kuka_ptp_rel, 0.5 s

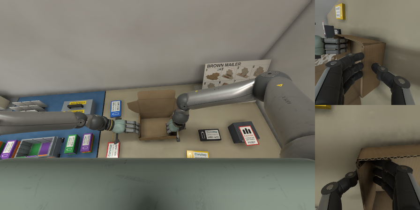R joints 69 25 -116 102 -58 -28 70, 385 -107 40, 6 0 -100, -7 100 0, 19, tips 0 -19 142, 23 18 145, 0 18 145, -23 18 145. L joints 58 57 -116 101 -8 15 35, 371 128 74, 4 -77 -63, -1 63 -77, 16, tips 0 18 145, 23 -16 146, 0 -16 146, -23 -16 147. Torso joints 903. Base. Head 0 60. Camera 117 0 813, 50 0 -87, 0 -100 0

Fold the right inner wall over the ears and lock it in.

R: PTP_REL {A1 -0.55, A2 2.19, A3 -1.15, A4 2.13, A5 3.45, A6 -4.37, A7 -1.71}
R: GRIP(0.0)
R: SET_thumb({thumb_x 0.0, thumb_y 1.7, thumb_z -0.3})
R: SET_index({index_x 0.0, index_y -3.4, index_z -0.5})
R: SET_middle({middle_x 0.0, middle_y -5.4, middle_z -0.5})
R: SET_ring({ring_x 0.0, ring_y -4.4, ring_z -0.7})
L: GRIP(0.8)
L: SET_middle({middle_x 0.0, middle_y -1.0, middle_z 0.7})
SET_base({forward 0.0, left 0.2, turn_left 0.05})
